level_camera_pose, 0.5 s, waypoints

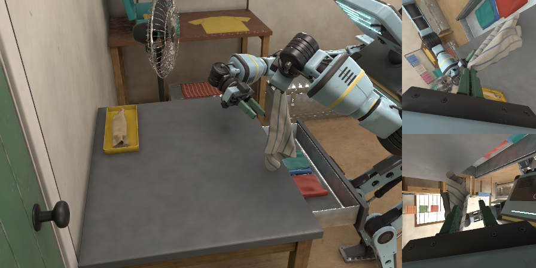R 179 645 1162, 60 40 -69, 67 21 71, 42. L 219 470 1026, -3 70 71, -56 58 -59, 2. Base. Camera 1554, -1 53 85, 100 2 0
R545661541560540431567521571042 L555618506497570571444558441002 B500500500

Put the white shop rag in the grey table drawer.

R545661540562526426577500564042 L555618507502570572440558445003
